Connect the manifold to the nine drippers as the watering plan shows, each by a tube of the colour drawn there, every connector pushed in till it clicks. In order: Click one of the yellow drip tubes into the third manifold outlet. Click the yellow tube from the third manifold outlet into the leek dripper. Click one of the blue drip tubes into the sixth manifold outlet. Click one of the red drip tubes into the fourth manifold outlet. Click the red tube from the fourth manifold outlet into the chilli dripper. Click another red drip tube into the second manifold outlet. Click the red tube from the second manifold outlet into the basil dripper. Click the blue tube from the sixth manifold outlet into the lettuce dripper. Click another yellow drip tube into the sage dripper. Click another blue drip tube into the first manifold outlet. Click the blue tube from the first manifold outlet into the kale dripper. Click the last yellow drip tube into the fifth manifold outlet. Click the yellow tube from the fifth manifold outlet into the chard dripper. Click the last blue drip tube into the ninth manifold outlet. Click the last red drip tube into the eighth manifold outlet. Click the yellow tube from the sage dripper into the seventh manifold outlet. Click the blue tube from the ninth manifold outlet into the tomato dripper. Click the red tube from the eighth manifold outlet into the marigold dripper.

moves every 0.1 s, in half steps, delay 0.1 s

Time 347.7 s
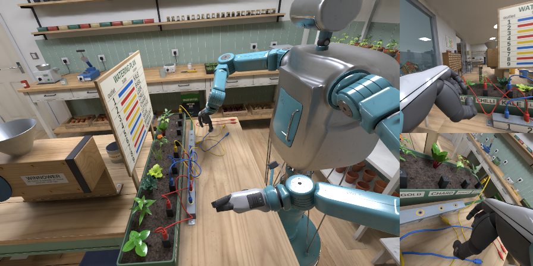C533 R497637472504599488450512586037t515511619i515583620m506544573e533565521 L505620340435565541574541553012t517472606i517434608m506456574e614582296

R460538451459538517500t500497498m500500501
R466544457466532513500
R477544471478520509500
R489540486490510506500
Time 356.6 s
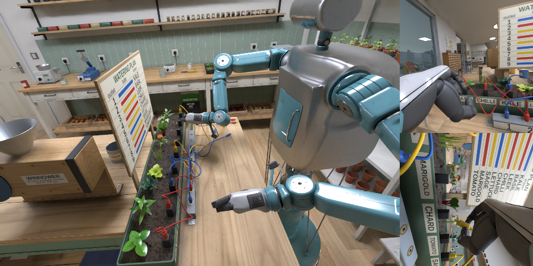C533 R472624476454546576413459472001t518535605i518558607m506545563e525561498 L506620340435565541574541553012t517472606i517434608m506456574e614582296

R452482502550462494500t502516491i503484490e507500534
R450498500544464494500t502519489i504482488e507508530
R458514500534474495500t502521487i504481486e507520524
R474526501520484497500t503523485i504479484e507532516
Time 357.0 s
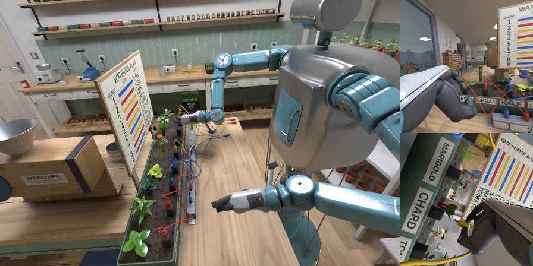C533 R461621476435522573424480439001t518535605i519557607m506545563e526561504 L505620340435565541574541553012t517472606i517434608m506456574e614582296

R488526500508492498500e506530508
Rt503519489i504481488
R500504502t502515492i503485491m500501498
Rt502511494i502488493
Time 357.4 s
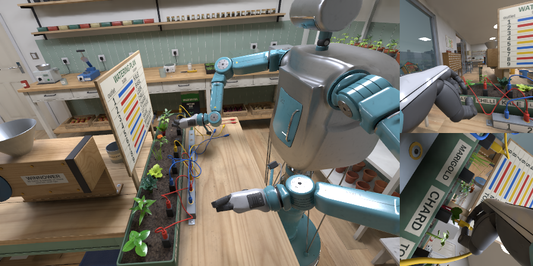C533 R458625476432519571427485434001t518536605i519557607m506545562e527567506 L505620340435565541574541553012t517472606i517434608m506456574e614582296

Rt501509495i502490494m500500499
Rm500499501
hold
hold
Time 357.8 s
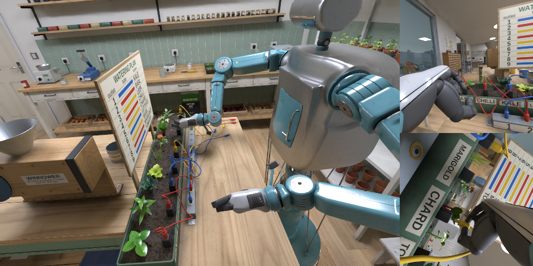C533 R458625476432519571427485434001t518535605i518558607m506545562e528567507 L505620340435565541574541553012t517472606i517434608m506456574e614582296

hold
hold
hold
R502504498504500494500t501509497i502490495
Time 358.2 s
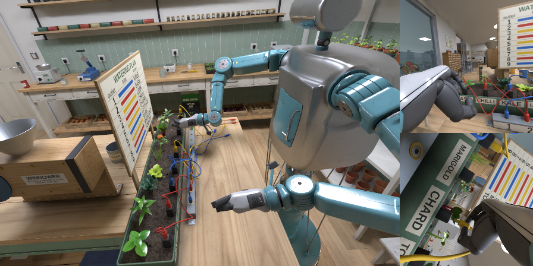C533 R458625476432519571427485434001t518535605i518558607m506545562e528567507 L505620340435565541574541553012t517472606i517434608m506456574e614582296

R502510498508500490500t501507497i502492495e502504504
R500510498506500492500t500506497i501493496e504512506
R500510500t500506498i501494497e506516508
R500508500t500505498e506518508
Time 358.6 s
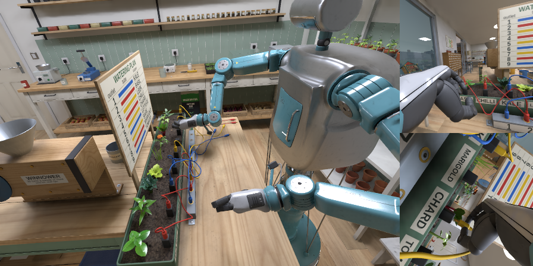C533 R459626476433519572426491433002t518535605i518558607m506545562e528568507 L505620340435565541574541553012t517472606i517434608m506456574e614582296

R500508500i501494497e504516506
R500506500t500505498i501495497
hold
Rt500504498
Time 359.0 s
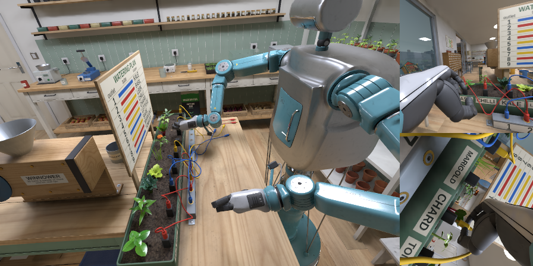C533 R459628476433519572426491433002t518534606i518558607m506545562e529571508 L505620340435565541574541553012t517472606i517434608m506456574e614582296

hold
Rt500505498i501494497m500500501
R500508500t501510496i502490495
R502516500502498498500t502514493i503486492e506518504
R502518500t503517491i504484490e508522506
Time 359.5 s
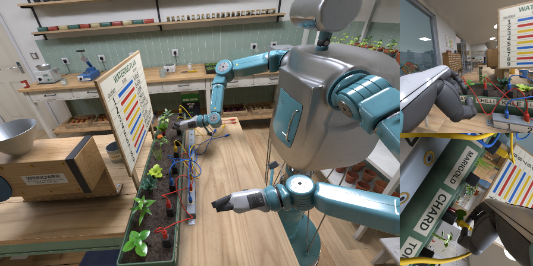C533 R459628476433519572426491433002t518535606i518558607m506545563e529571508 L506620340435565541574541553012t517472606i517434608m506456574e614582296

R502518504500500496500t503518489i504482488e508520506
R502516502t504520488i505480486
R502512502t504522486i505478484
R502506502
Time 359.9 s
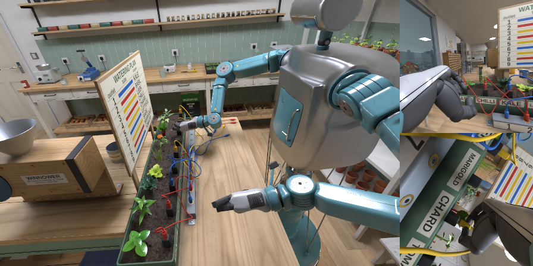C533 R459629476433520572426492433000t517536605i518558607m506545563e530574509 L506620340435565541574541553012t517472606i517434608m506456574e614582296

R500500502502500500500
hold
R500500500
hold
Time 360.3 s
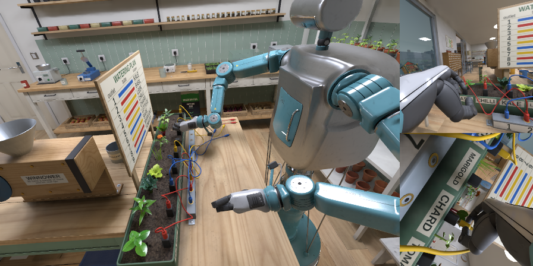C533 R459629476433519572426492433000t517536605i519558607m506545563e530574510 L505620340435565541574541553012t517472606i517434608m506456574e614582296

hold
Rt502511494i503487493
Rt499500500i500499500
Rt500499500i500501500
Rt500499500
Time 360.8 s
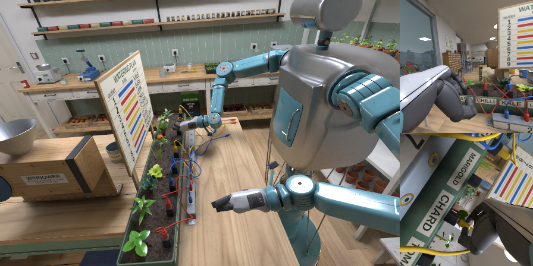C533 R459629476433519572426492433002t517535605i518559608m506545563e530574510 L506620340435565541574541553012t517472606i517434608m506456574e614582296

Ri500500499
hold
R500498500504500502500t500496499i500503499
R502492498512498504500
R502486494520498505500t500496500e500508498
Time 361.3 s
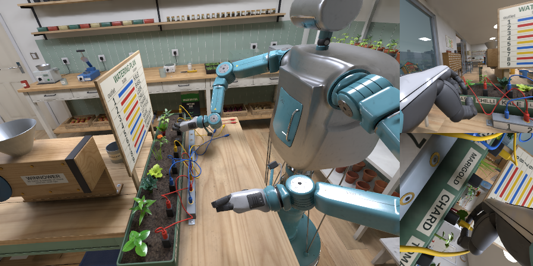C533 R459629476433517572426493433006t517532605i518562607m506545563e530574509 L505620340435565541574541553012t517472606i517434608m506456574e614582296

R502482494522498505500t500499501m500499505e502512500
R502488496518500505500i499501501m500498507e500506496
Rt500500501m500498507
Ri500501501m500500506
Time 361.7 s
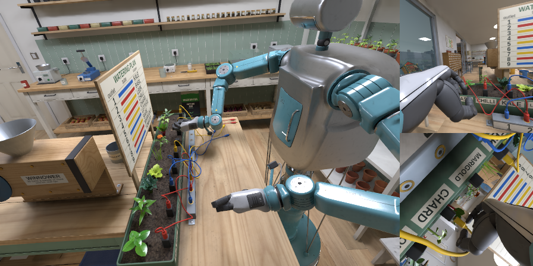C533 R459626475432505573427500432008t517530606i518564608m506543569e530575509 L505620340435565541574541553012t517472606i517434608m506456574e614582296

hold
Rm500501503
Rt500505501i500495500
hold
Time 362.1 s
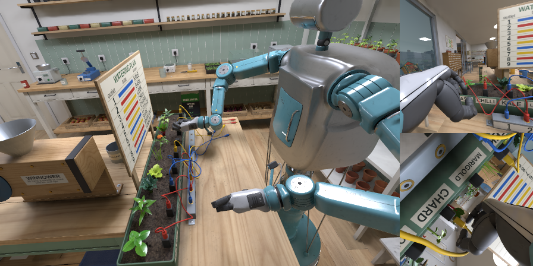C533 R459625475432505573427500432009t517530606i518564608m506544574e530575508 L505620340435565541574541553012t517472606i517434608m506456574e614582296

Rt500504500i500495500
Ri501495500
Rt500501500i501495500
Rt500501500i501495500
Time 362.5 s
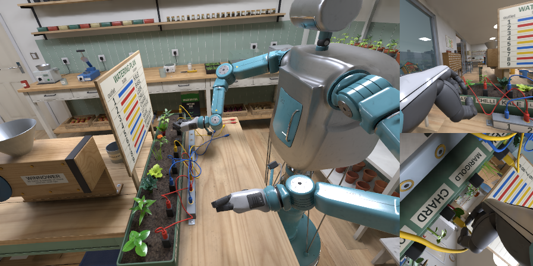C533 R459625475432505573427500432001t518535606i519557608m507544574e530575508 L505620340435565541574541553012t517472606i517434608m506456574e614582296

Rt500502500i500495500
Rt500501500i500499500
Rt501506497i501493496m500500499
Rt502513492i503487491m500500497
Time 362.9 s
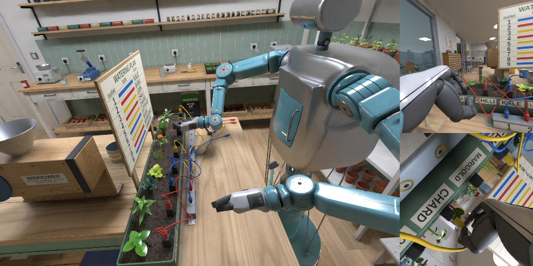C533 R459625475432505573427500432000t518536607i519554609m507544574e530575508 L505620340435565541574541553012t517472606i517434608m506456574e614582296

Rt502518489i504483488
Rt502516491i503485490m500500497
R500502500t502513493i503487492m500500497
Rt502512494i503488493m500500497
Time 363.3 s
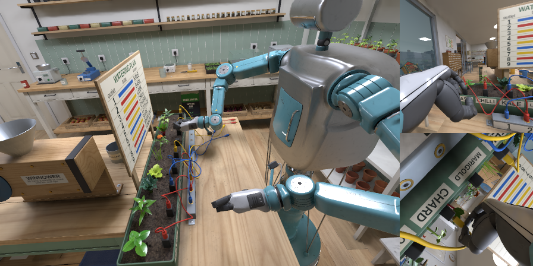C533 R459625475432505573427500432000t517537606i519553608m507544570e530575509 L506620340435565541574541553012t517472606i517434608m506456574e614582296

Rt502514492i503487491m500500497
Rt502516490i503485489m500500497
Rt503517489i504483488m500500497
Rt503518488i504483487m500500497
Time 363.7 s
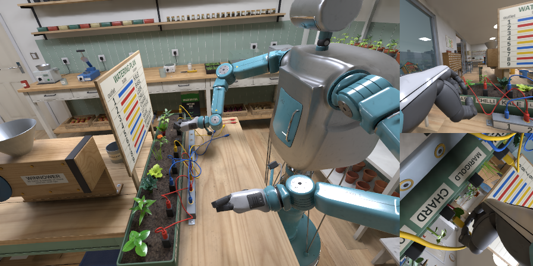C533 R459625475432505573427500432000t517537606i519553609m507544566e530575509 L506620340435565541574541553012t517472606i517434608m506456574e614582296

Rm500500497
R500506500t504521486i505480484m500501498
R500512500
R502518500t504522485
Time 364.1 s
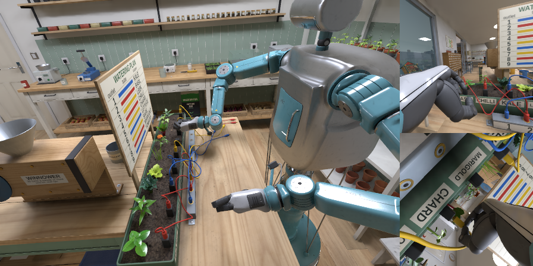C533 R459625475432505573427499432000t517537606i519552609m507545563e530575508 L506620340435565541574541553012t517472606i517434608m506456574e614582296

R502524500
R502530500i505479483
R504534498
R506534500
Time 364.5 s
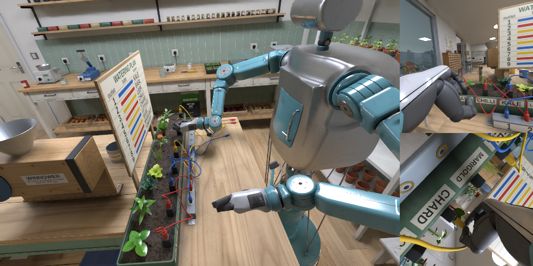C533 R459627475432504573427498432000t515538606i519553609m507545563e530576508 L506620340435564541574541553012t517472606i517434608m506456574e614582296

R506528500
hold
hold
R504522500
R504514500
